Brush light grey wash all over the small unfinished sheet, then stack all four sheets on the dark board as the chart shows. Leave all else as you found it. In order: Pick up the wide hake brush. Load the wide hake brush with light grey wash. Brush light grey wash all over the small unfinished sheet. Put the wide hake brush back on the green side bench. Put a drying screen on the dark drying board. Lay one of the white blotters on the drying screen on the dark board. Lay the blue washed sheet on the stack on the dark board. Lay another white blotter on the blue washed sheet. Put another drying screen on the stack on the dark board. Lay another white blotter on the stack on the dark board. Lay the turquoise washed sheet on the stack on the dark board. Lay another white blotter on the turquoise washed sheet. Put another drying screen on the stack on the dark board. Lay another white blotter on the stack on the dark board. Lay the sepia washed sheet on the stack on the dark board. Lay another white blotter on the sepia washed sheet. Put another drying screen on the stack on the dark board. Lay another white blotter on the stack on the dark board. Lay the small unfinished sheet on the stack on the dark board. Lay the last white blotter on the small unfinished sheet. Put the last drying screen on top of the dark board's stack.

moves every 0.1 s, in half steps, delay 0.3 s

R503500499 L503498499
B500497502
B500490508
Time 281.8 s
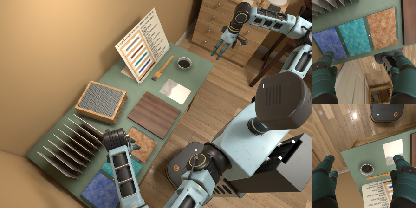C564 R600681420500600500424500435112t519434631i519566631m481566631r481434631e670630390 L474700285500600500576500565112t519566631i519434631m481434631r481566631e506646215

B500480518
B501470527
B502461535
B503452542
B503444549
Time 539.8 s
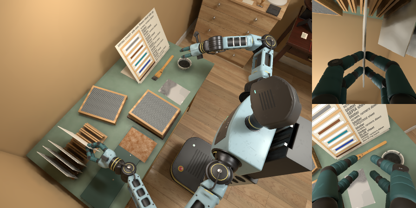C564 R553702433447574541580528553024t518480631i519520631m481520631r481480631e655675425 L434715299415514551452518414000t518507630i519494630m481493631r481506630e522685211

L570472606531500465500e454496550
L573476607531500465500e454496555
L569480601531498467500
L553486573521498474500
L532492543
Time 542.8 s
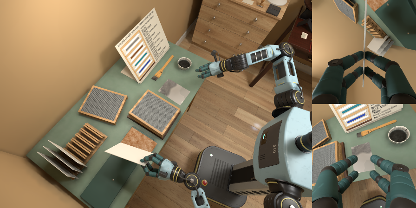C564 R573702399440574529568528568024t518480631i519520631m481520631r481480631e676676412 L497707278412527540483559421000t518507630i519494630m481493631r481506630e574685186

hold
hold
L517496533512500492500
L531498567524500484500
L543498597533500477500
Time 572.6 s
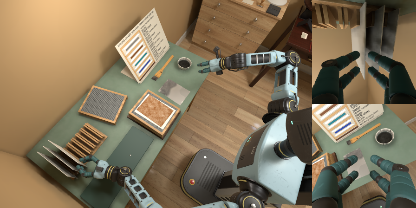C564 R576702407448574541581528552024t518480631i519520631m481520631r481480631e679676398 L418732280404509526474500403015t518515631i519484631m481484631r481516631e523691223

hold
hold
Lt500496500i500504500m500505500r500496500
hold
Lt500496500i500504500r500496500
Lt500496500i500504500m500505500r500496500
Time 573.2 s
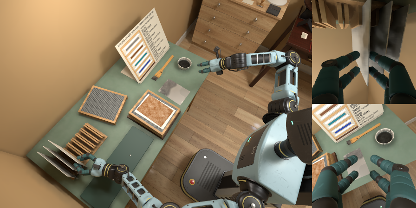C564 R576702407448574541581528552024t518480631i519520631m481520631r481480631e679676398 L416732281404509526474500403015t518515631i519484631m481484631r481516631e523691225

Lt500496500i500504500m500505500r500496500
Lt500496500i500504500m500505500r500496500
Lt500501500i500504500m500499500r500496500
Li500504500m500499500r500496500
Lt500499500i500501500m500502499r500499500
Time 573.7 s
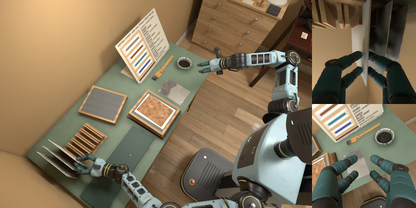C564 R576702407448574541581528552024t518480631i519520631m481520631r481480631e679676398 L416732281404509525474500403003t518509631i519490631m481491631r481510631e523691224

Lt500492497i500508496m500512495r500491496
Lt500487494i500517491m500520490r500483491
Lt500484492i500522487m500524486r500477486
Lm500523487
L503498499r500478487
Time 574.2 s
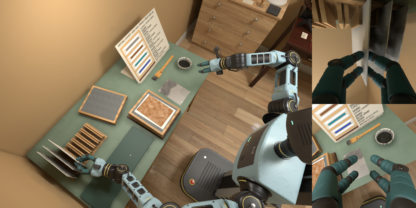C564 R576702407448574541581528552024t518480631i519520631m481520631r481480631e679676398 L416732281404509526474500403000t518509631i519493630m481492631r481507631e523691225

Li500520489m500522488
hold
L503496499500502500500
L507486494500510500500
L513472488502522501500
L519458484502530501500
L525450480502534501500
L530444480500532500500
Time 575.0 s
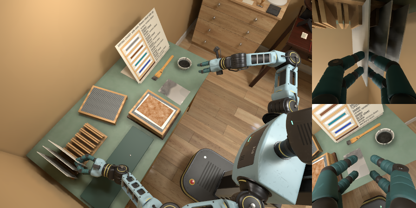C564 R576702407448575541581528552024t518480631i519520631m481520631r481480631e679676398 L416732281404509528472499404000t518508630i519495630m481493630r481507630e523691222

L532444480499530502500
L524456484499522502500
hold
L508486497
hold
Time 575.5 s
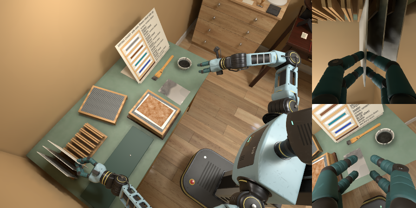C564 R576702407448574541581528552024t518480631i519520631m481520631r481480631e679676398 L421723278412509546453500411000t518507630i519494630m481493631r481506630e527687209

hold
hold
hold
hold
L523490513507500494500
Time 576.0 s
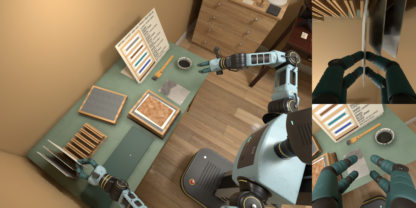C564 R576702407448575541581528552024t518480631i519520631m481520631r481480631e679676398 L422720277414509550450499414000t518507630i519494630m481493631r481506630e527687208

L544482529513498488500e503474488
L569472547523496481500
L585470558528494474500
L595470569532494470500
L600472573535494467500i500521487m500523487r500480488
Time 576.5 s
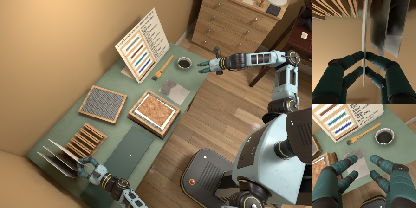C564 R576702407448575541581528552024t518480631i519520631m481520631r481480631e679676398 L425719280414510550450505413000t518507630i519494630m481493631r481506630e528684206

L605474577538494466500
L606476579538494464500e496482511
L607478582538494464500e493480519
L609480583538494464500
L609484583538494466500
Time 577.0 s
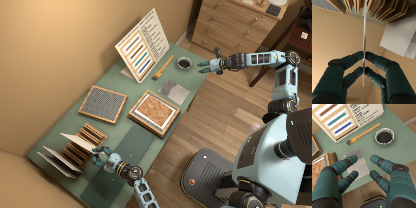C564 R576702407448575541581528552024t518480631i519520631m481520631r481480631e679676398 L443714293414516549458533415000t518507630i519494630m481493631r481506630e529680204

L612486582538494466500
L612488582538494466500
L612494580540494464500e481496546
L613498578540494464500e481494553
L615500574539494466500
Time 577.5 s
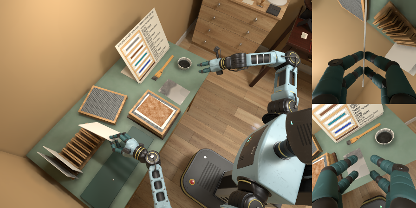C564 R576702407448575541581528552024t518480631i519520631m481520631r481480631e679677398 L463711308417523550472561426000t518507630i519494630m481493631r481506630e526678209

L617504573538494466500
L619506569538494466500
L618510565538494466500
L620512561538494466500e488518573
L622518556538494464500e490526574
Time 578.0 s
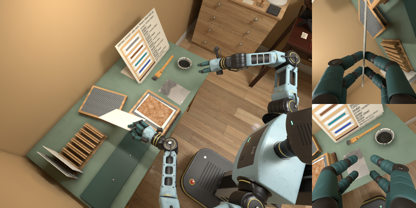C564 R576702407448575541581528552024t518480631i519520631m481520631r481480631e679676398 L485711323420529553492582443000t518507630i519494630m481493631r481506630e523678221

L624520552540494464500e493526575
L626524546540494464500
L620524540537494467500
L590518528527496476500
hold
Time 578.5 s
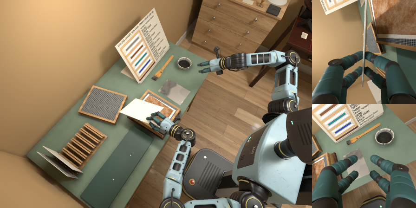C564 R576702407448574541581528552024t518480631i519520631m481520631r481480631e679676398 L508714335425533558515593466000t518507630i519494630m481493631r481506630e521683234

hold
hold
L503500497t501487494i500522487m500524486r500481490
hold
L501502496
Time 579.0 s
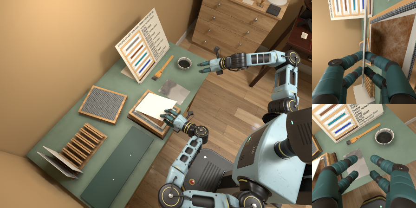C564 R576702407448574541581528552024t518480631i519520631m481520631r481480631e679676398 L521717340428534561527594480000t518507630i519494630m481493631r481506630e522687241

L501518496
L500534496501500498500
L502548494498502495500
L502554494493502491500e501514498
L506556491485502483500
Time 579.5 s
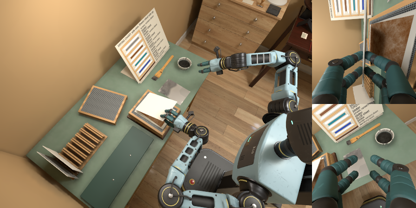C564 R576702407448574541581528552024t518480631i519520631m481520631r481480631e679676398 L522718339428534561528594480000t519507630i519494630m481493631r481506630e522689241

L508556490476502473500
L510554491470502466500
L507550492467502465500r500479488
L506536496474500472500
L503520497t500486493i500520488m500522487r500478487
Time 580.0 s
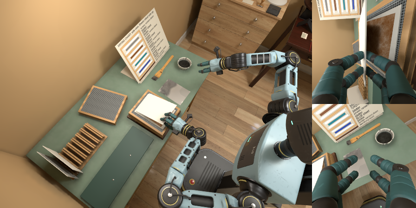C564 R576702407448574541581528552024t518480631i519520631m481520631r481480631e679676398 L523729338433545559536589472000t519507630i519494630m481494630r481507631e522691241

hold
hold
Lt500485492i500519489m500520488
hold
Lt500488495i500514493m500516492r500482491
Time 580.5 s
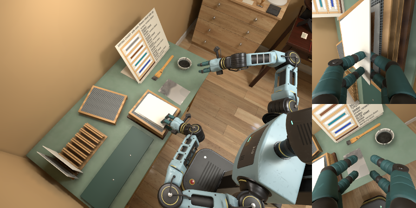C564 R576702407448574541581528552024t518480631i519520631m481520631r481480631e679676398 L523735338440561552547579461000t519509631i519495629m481495630r481509631e522690242

L498498499494500493500t500496499i500505498m500506498r500494498
L495496502491500490500t500501500i500499500m500499500r500501500
L491492505488500487500t500503500i500497500m500497500r500503500
L491490505486500486500t500504499i500495500m500495500r500504499e500480511
L491490505484500485500t500511499i500485501m500485501r500511499e500478515
L494490504486500486500t500511499i500484501r500511498e499478508
L501492498488500487500t500506500i500490501m500491500r500506499
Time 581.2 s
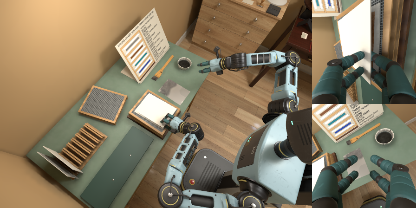C564 R576702407448574541581528552024t518480631i519520631m481520631r481480631e679676398 L523735338443566549551575458003t519512632i519493629m481492630r481513632e522689243

L510494491492500488500t500501500i500497501m500497500
L520496482493500491500r500499500
L527496476t500499500
L530494473497500497500
L530486473
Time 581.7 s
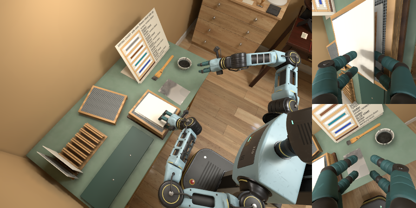C564 R576702407448574541581528552024t518480631i519520631m481520631r481480631e679676398 L523734339449574544557567452027t519522631i519479631m481479631r481522631e522686244

L525466476
L522442479
L518422481501500503500
L517416485503500503500e500458494
Re497502501 L513436490e500468496
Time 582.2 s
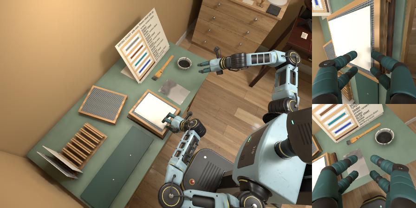C564 R576702407448574541581528552024t518480631i519520631m481520631r481480631e679676398 L528731334450576542558565451026t519521631i519479631m481479631r481521631e522685242

L507462492501500503500
hold
hold
hold
L501498498
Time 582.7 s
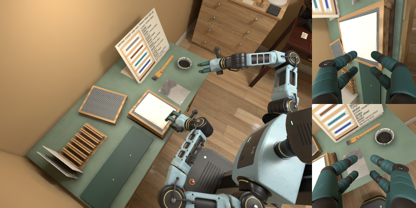C564 R576702407448574541581528552024t518480631i519520631m481520631r481480631e679676398 L530719332449575543557567452026t519521631i519479631m481479631r481521631e522679241

hold
hold
hold
L500498496
hold
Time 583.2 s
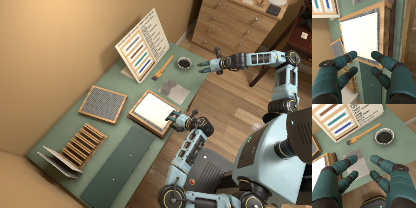C564 R576702407448574541581528552024t518480631i519520631m481520631r481480631e679676398 L530718332449574543557567452026t519521631i519479631m481479631r481521631e522679241

hold
hold
hold
B503501501
B511502504
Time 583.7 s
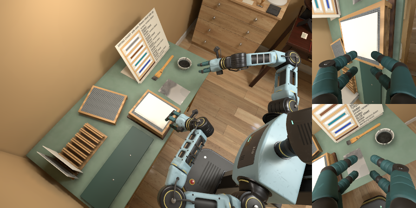C564 R576702407448574541581528552024t518480631i519520631m481520631r481480631e679676398 L530718332449574543557567452026t519521631i519479631m481479631r481521631e522679241

B524504508
B536507512
B546510515
B552511517
B555511519
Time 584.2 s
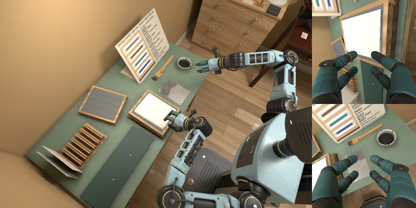C564 R569701408447574541580528553024t518480631i519520631m481520631r481480631e668676402 L525718333448574543557567453026t519521631i519479631m481479631r481521631e514679242

B554511519
B550510517
B542509514
B532507511
B520504507
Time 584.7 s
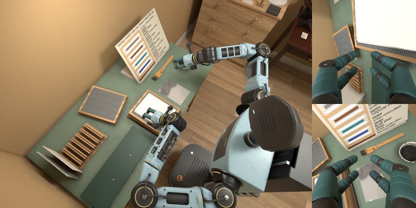C564 R534702414445575537577528558024t518480631i519520631m481520631r481480631e635676414 L495718336446575539561567456026t519521631i519479631m481479631r481521631e491679244

hold
hold
hold
hold
hold
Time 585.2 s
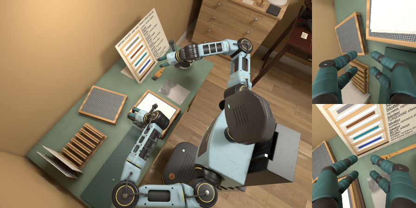C564 R520702416444575536575528560024t518480631i519520631m481520631r481480631e624676417 L482718336445575538562567458026t519521631i519479631m481479631r481521631e483679245

hold
hold
hold
R465512490 L475506507491508507500t500509500i500491500m500491500r500508500
R424526485 L446514517480518513500t500520500i500480500m500480500r500520500
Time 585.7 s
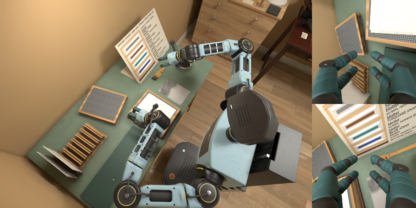C564 R520702416444575536575528560024t518480631i519520631m481520631r481480631e623676417 L482718336445575538562567458026t519521631i519479631m481479631r481521631e483679245

R387540480 L420520526471524518500t500530500i500469500m500469500r500530500
R372546476 L410522531468528520500
R370546475 L410522531466530521500i500485499
R372544476 L413520529466530521500e501492529
R372544476 L413522529466530521500m500498500r500503500e503490536
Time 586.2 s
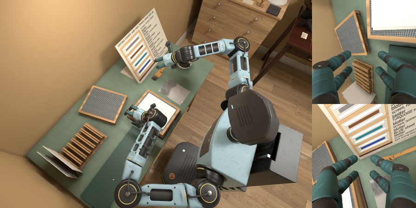C564 R509706415444575536575528560024t518480631i519520631m481520631r481480631e610674419 L475720339443575535554565447073t519546632i519457632m481457632r481543632e483679247

R372546476e372502470 L412522531468530521500
R370548475e376502461 L410522531468530521500
R370548475501498503500e377512452 L410522531468530521500
R372548474501494507500e389518449 L410522531468530521500
R372548474502490512500e399530446 L410520531468530521500
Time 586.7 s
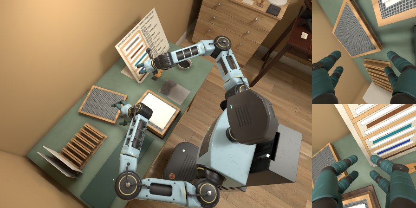C564 R485715411445575536575527560024t518480631i519520631m481520631r481480631e586673415 L457725345440574529533556424090t519553631i519447631m481447631r481553631e484677254

R375548473502486516500 L412522531465530523500
R376548470503482519500 L412522531465530523500
R378548466503478520500 L412522531465530523500
R379548464504478523500 L412522531468530521500
R382546461504478523500 L412522531468530521500
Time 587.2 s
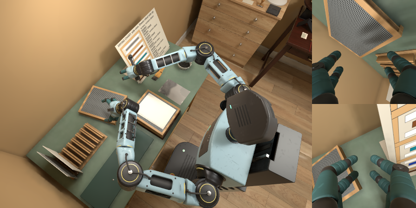C564 R460724407440573533571530563024t518480631i519520631m481520631r481480631e566678405 L440730351435572525510540409090t519553631i519447631m481447631r481553631e486678264

R393544461504480521500 L417520529468530521500
R424532469502486516500 L440514521476522516500
R458518481502492512500 L465508512
hold
hold
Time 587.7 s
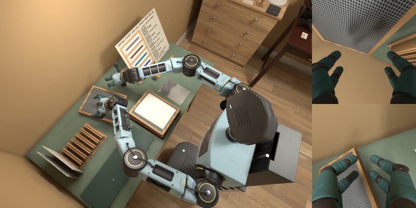C564 R437733400428564525558537572024t518480631i519520631m481520631r481480631e552687390 L423734358431569522488519403090t519553631i519447631m481447631r481553631e490683276

R501498496 L503498499
hold
hold
hold
hold
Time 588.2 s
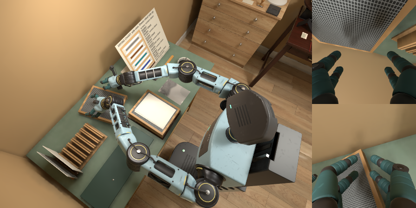C564 R433735399425561524555539574024t518480631i519520631m481520631r481480631e550688388 L419735359429567522484515402090t519553631i519447631m481447631r481553631e491684278

R503496497 L505498498
hold
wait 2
R505516498 L502516494
R506534500 L500534494499502502500
R507550503 L499548493
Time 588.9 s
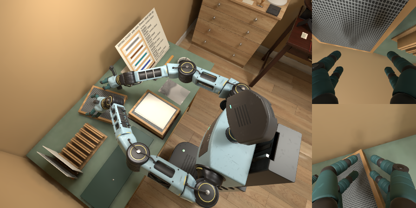C564 R433735399425561524555539574024t518480631i519520631m481520631r481480631e550688388 L420735359429567522484515402090t519553631i519447631m481447631r481553631e491684278

R507552503 L497550492
R506546500 L500544494
R506536500 L501536496
R503524493 L504524501
R500514485 L507514509
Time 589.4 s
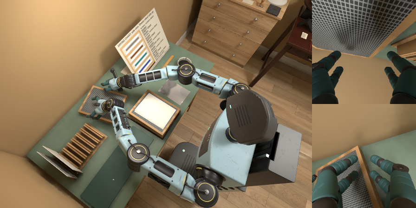C564 R433743399425561524555539574024t518480631i519520631m481520631r481480631e550692386 L419743358429567522483514403090t519553631i519447631m481447631r481553631e491688278

R497506480 L507506514
R498502478 L507502514
R500500483 L507500509
hold
hold
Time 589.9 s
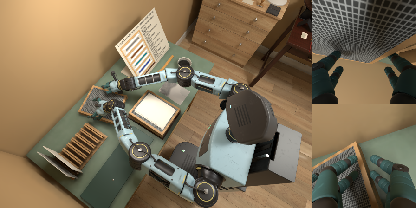C564 R432746397425561524555539574024t518480631i519520631m481520631r481480631e549694384 L419746360429567522483514403090t519553631i519447631m481447631r481553631e493690281

hold
R504494495 L504494500t500497501
R504486495m500497500 L504486500
R504476495m500496499 L504476500t500496501
R503466497m500495499 L503466497e497482497
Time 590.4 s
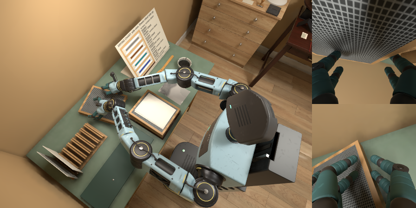C564 R432746396425561524555539574024t518480631i519520631m481523631r481480631e549694384 L420746361429567522483514403092t518555631i519447631m481447631r481553631e494691282

R503456497m500494499 L503456497t500495501e496474499
R503450497m500493498 L503450497t500495500
R504460495 L504460500t500497500i500501500m500501500r500499500
Rm500492498 L504474500i500499500m500500499r500499500
Rm500492498 Li500499500m500500499r500500499
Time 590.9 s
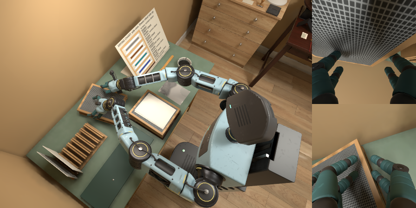C564 R432741396425561524555539574024t518480631i519520631m481523632r481480631e549691385 L420740360429567522483514403091t518554631i519447631m481447631r481553631e493687281

Li500499500m500499500r500501500
Rm500492498 Lt500496501r500501500
Rm500491498
R506494496m500491497 L505492498t500495501
R516472492500502500500 L515470495502502501500t500494501m500501500
